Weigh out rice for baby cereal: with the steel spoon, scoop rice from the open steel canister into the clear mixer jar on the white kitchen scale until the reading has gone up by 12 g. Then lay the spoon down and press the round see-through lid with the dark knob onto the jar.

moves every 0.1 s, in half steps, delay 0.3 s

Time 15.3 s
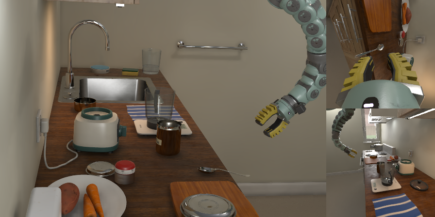C517 R585628623426563477438423486032e621554626

R499500502
hold
hold
R499506497
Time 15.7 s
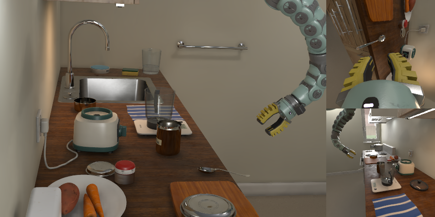C517 R587628627425564486437423488032e620554625

R499516497e498516499
R500528500e500528500
R501538503e500538500
R500548500e499548502
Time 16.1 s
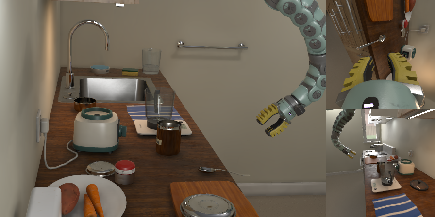C517 R587629627425564486437423488032e620555625

R500554500e496554503
R500550500e496550503
R499544502e497544501
R498542499e500542500
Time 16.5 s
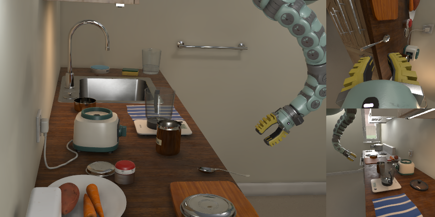C517 R587639627425564486437423488032e620563625

R500542500e500542500
R501542498e500542500
R500542500e500542500
R500540500e500540500
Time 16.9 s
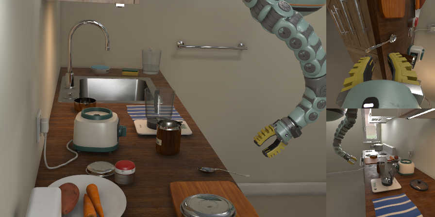C517 R587648627425564486437423488032e619573625

R500540500e501538498
R500540500e501540498
R500542500e501542498
R500544500e500544500
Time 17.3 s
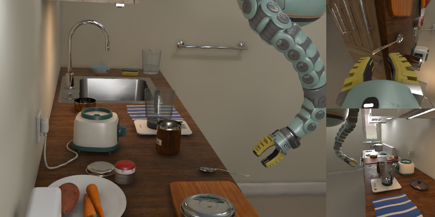C517 R587657627425564486437423488032e619583626

R500542500e503540499
R500532500e506532497
R500518500e505518496
hold
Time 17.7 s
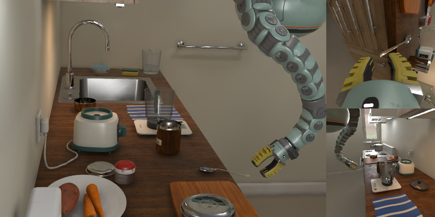C517 R587667627425564486437423488032e619592625

hold
R500502500
hold
hold
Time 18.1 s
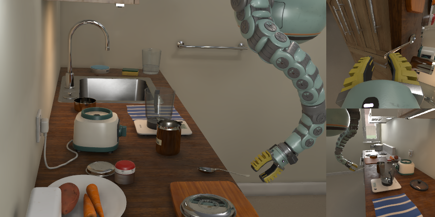C517 R587670627425564486437423488032e620596625

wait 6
R495504502501500503500
R487506502500498504500
R478510506499498506500
R468514507497498510500
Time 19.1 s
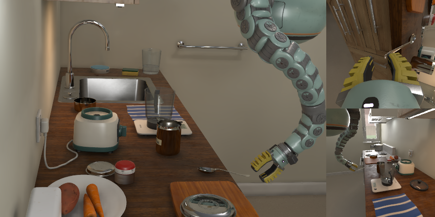C517 R587670627425564486437423488032e620596625

R462516506499498511500
R464512503500496509500
R466506499499498506500
R471500498
